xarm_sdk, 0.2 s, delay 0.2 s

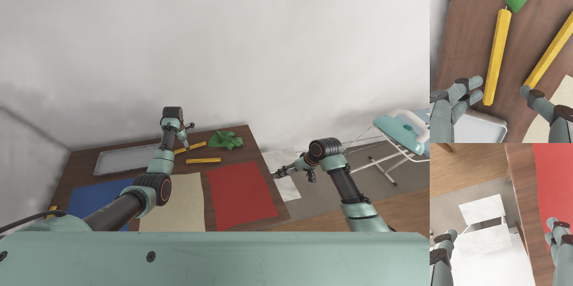R 397 -366 913, 0 0 -100, 0 100 0, 126, tips 0 -75 146, 12 74 147, -12 74 147. L 585 183 887, 2 -6 -100, -86 -50 1, 54, tips 0 36 146, 12 -35 146, -12 -35 146. Base. Head 0 55. Camera 126 22 1560, 57 -1 -82, 0 -100 1
right.set_servo_cartesian([396.6, -366.2, 912.6, -180.0, -0.1, 179.9])
right.set_gripper_position(850)
right.move_thumb(0.0, -74.9, 145.6)
right.move_index(11.5, 73.6, 146.7)
right.move_middle(-11.5, 73.6, 146.7)
left.set_servo_cartesian([585.2, 182.9, 887.1, 179.3, -3.3, -59.7])
left.set_gripper_position(365)
left.move_thumb(0.0, 36.3, 145.6)
left.move_index(11.5, -35.0, 146.5)
left.move_middle(-11.5, -35.0, 146.5)
base.move(0.0, 0.0, 0.0)
head.move(0.1, 54.9)

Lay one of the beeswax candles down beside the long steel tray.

right.set_servo_cartesian([396.5, -366.2, 912.6, -179.9, -0.1, 179.9])
left.set_servo_cartesian([608.7, 174.7, 883.9, 179.9, -3.7, -68.6])
left.set_gripper_position(368)
left.move_thumb(0.0, 36.3, 145.7)
left.move_index(11.5, -35.5, 146.5)
left.move_middle(-11.5, -35.5, 146.5)
base.move(-0.1, 0.0, 0.0)
